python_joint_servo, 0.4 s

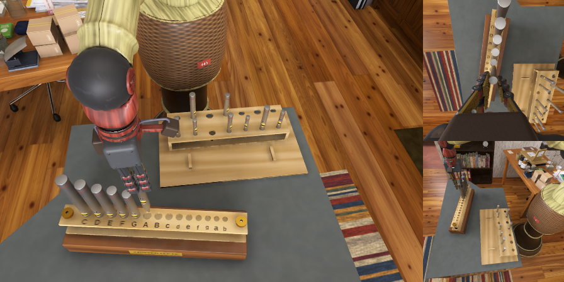R joints 34 47 12 50 0 70 78, 683 -440 304, 0 1 -100, -93 37 1, 18. Torso joints 306. Camera 1012 -479 860, -49 32 -81, 52 85 2
arm.servo_j([0.595, 0.819, 0.218, 0.877, 0.003, 1.227, 1.358])
arm.gripper.move(0.018)
torso.move(0.306)

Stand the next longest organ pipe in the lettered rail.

arm.servo_j([0.600, 0.842, 0.208, 0.852, 0.000, 1.233, 1.354])
arm.gripper.move(0.000)
